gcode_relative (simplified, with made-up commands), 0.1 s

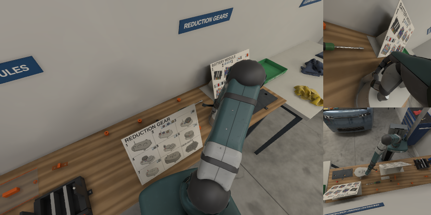R 507 -371 76, 2 -1 -100, 75 -66 2, 0, tips 17 35 107, 19 55 108, 7 43 71. Base. Head -17 50. Camera 13 150 853, 62 -19 -76, -29 -96 0

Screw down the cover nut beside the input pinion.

G91 G1 X0.0 Y0.0 Z0.0 A0.0 B0.0 C0.0 S3.5
M100 (index) 0.3 1.6 0.3
